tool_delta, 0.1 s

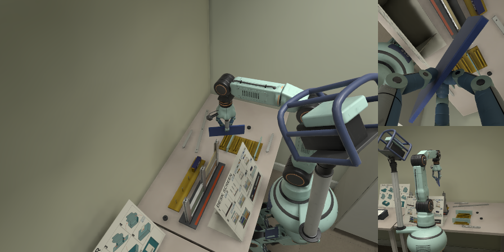R 116 859 807, 5 100 -3, 0 3 100, 4, tips 0 -13 146, 6 6 144, -6 6 144. Base. Camera 1266, -6 72 69, 100 8 0

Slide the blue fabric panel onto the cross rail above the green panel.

R527474501501501482496t500515492i486490490m514490490 B500500500
